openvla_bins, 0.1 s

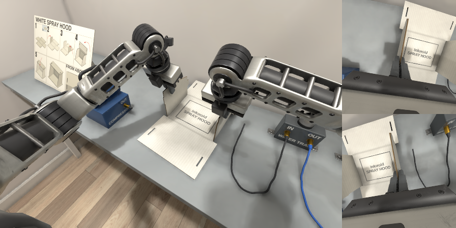R 160 -2 472, 25 41 88, 80 42 -43, 3. L -2 -87 557, 25 41 87, 80 42 -43, 3. Base. Head 18 45. Camera 451, 0 -71 -70

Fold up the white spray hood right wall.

123 131 123 140 134 122 10 124 131 123 140 134 122 10 128 128 128 128 128
